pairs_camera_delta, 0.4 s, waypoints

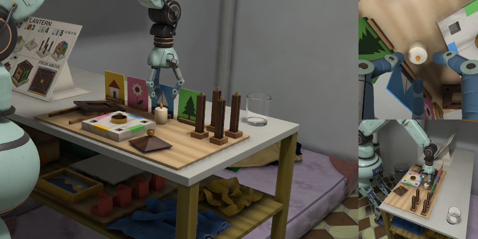R -54 -78 1593, -5 95 30, -99 -9 13, 51, tips 0 -33 147, 29 17 147, -29 17 147. Base. Camera 1298, 4 -95 -30

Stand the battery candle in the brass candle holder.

position x=+0 y=+4 z=+2 grip=+1 thumb thumb_x=+0 thumb_y=+0 thumb_z=+0 index index_x=+0 index_y=+0 index_z=+0 middle middle_x=-1 middle_y=+0 middle_z=+0
